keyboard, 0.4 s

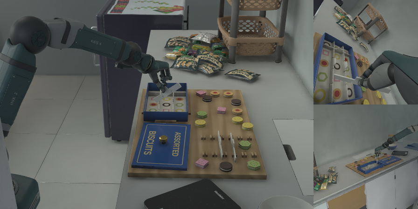R 20 642 1445, 25 96 12, 62 -25 74, 0, tips 15 40 125, 16 53 126, 7 45 65. Base. Camera 783, 0 44 90, 100 1 0

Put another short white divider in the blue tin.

> a26 r4 w50 k7 q13 l7
